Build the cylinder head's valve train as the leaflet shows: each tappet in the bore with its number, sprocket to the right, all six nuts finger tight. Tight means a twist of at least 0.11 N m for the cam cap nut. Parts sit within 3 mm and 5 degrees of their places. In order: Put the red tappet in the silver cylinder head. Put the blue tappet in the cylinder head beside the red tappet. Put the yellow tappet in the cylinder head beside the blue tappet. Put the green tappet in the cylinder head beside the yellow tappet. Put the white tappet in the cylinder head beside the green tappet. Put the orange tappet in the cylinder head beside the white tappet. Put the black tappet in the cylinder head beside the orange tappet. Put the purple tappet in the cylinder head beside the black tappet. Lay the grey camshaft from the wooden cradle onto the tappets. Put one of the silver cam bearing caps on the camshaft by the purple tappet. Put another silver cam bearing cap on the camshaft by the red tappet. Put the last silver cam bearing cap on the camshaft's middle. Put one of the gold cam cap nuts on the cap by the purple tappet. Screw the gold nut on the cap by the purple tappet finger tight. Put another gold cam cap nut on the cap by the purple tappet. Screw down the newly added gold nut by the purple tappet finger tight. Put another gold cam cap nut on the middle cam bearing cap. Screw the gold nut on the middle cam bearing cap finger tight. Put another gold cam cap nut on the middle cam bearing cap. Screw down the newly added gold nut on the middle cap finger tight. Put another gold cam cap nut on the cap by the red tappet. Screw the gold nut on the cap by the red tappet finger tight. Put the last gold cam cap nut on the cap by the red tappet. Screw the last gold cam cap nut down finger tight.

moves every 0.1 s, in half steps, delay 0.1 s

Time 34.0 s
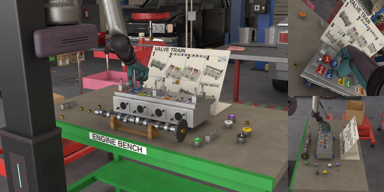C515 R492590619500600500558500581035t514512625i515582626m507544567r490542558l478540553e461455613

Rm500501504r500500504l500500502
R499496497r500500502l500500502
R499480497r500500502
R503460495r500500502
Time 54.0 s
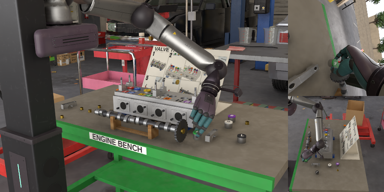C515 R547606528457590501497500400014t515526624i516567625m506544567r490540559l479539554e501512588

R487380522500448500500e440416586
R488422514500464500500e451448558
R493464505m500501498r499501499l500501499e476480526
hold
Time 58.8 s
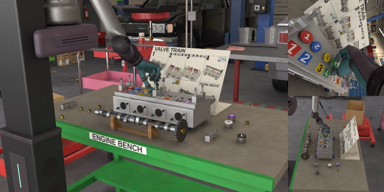C515 R511589606535590475558500581015t514526624i515567625m506545563r490542556l478542551e443465621

hold
hold
hold
R499498497t502507499i501493499r500501500
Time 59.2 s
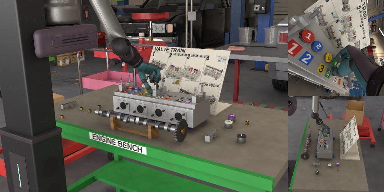C515 R511590606535590475558500581015t515526624i515567625m506545563r490542556l478542551e443467622

Rt500502500i500498500
R499496497t500499500i500501500r500499500
Rt499497500i500503500r500499500
Rt499495500i500505500
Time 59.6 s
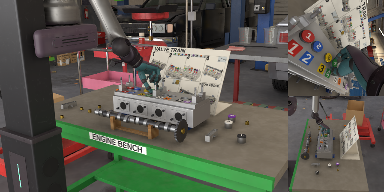C515 R511590606535590475558500581017t515525624i515568625m506545563r490542556l478542551e443467622

Rt500483500i500517500m500499505r500499504l500499504
Rt500485500i500515500m500498507l500499503
Rm500498508r500499508l501498506
Rm500500506l500500503
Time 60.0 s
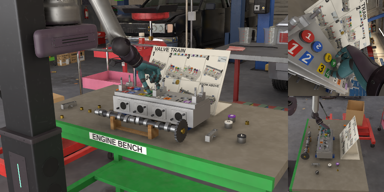C515 R511590606535590475558500581038t515510624i515584625m506543568r490541560l478541554e443467622

Rm500501504l500500503
R501496498m500501503r500500502l500500502
R501482498
R502462496r500500501
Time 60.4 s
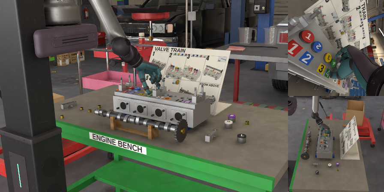C515 R511590606535590475558500581041t515508624i515585625m506544574r490540565l478540558e443467622

R503430495501498503500l500500501
R507402495503496504500
R517376488505494507500
R529364481506494510500l501499501
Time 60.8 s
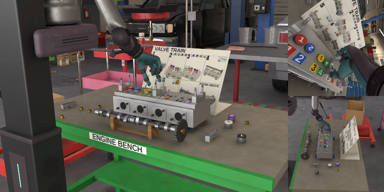C515 R511578606534591476557500582041t515508624i515585625m506544574r490540566l478540559e444456618

R554370468507492512500
R577390458509492513500
R603428446509490513500
R622464438509490513500
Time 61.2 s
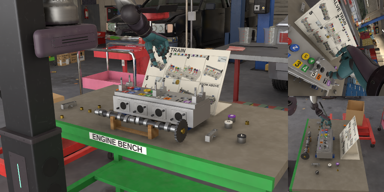C515 R520558601529594482554500584041t515508624i515585625m506544574r490540566l479539559e455431600

R632504431508490515500e649504402
R633534430510490516500e650538418
R627560429509488518500e647566432
R620576432510488516500
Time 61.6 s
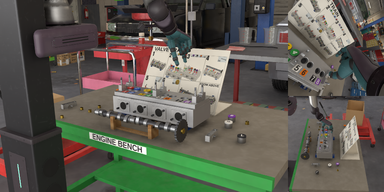C515 R541559591522597488549500587041t515508624i515585625m506544574r490540566l479539559e478428582

R614586436510488516500
R608594440510490516500
R604600444508490515500
R600606447508490515500
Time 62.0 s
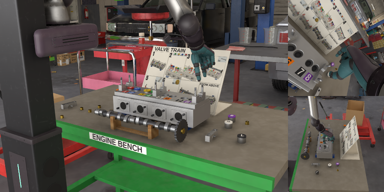C515 R560573581513599494543500590041t515508624i515585625m506544574r490540566l479539559e500444573

R595612449506490514500
R588616452506490514500
R576614459505492512500
R561606468505494509500
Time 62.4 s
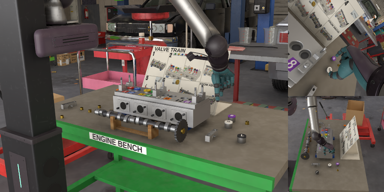C515 R576592573504600498538501593041t515508624i515585625m506544574r490540566l479539559e514468565

R540586477
R524562487504498502500
R511536496
hold
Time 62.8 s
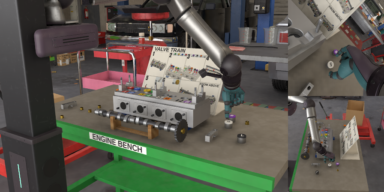C515 R583606570500600500536500593041t515508624i515585625m506544574r490540566l479539559e519489558

hold
hold
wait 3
R495498502
hold
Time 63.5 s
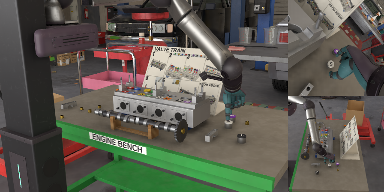C515 R584608570500600501536500593041t515508624i515585625m506544574r490540566l479539559e519492557

hold
R497496501
R497496501
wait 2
R499512502t501506500i500495500
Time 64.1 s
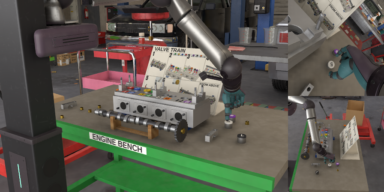C515 R583608570500600501536500593041t515508624i515585625m506544574r490540566l479539559e519492558

R499526502
R499536502t500505500
R499536502t500504500i500495500
R499526502
